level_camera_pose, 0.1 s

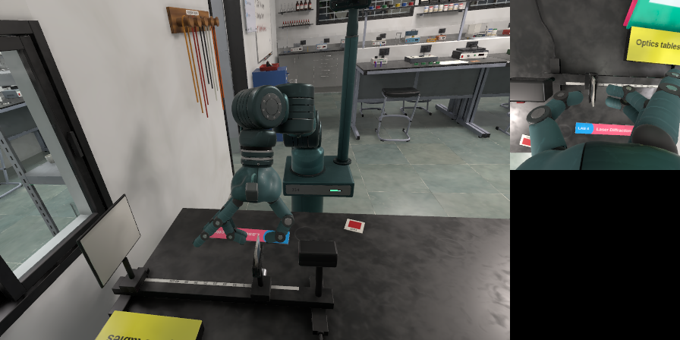R -30 356 382, -10 93 -34, -99 -9 6, 34, tips 0 -28 129, 35 102 130, 12 24 131, -12 24 131, -35 102 130. Camera 1437, -4 47 88, 100 9 0
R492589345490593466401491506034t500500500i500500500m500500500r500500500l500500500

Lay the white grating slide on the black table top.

R493591346490593466401493509025t500504500i500501499m500495500r500495500l500501499
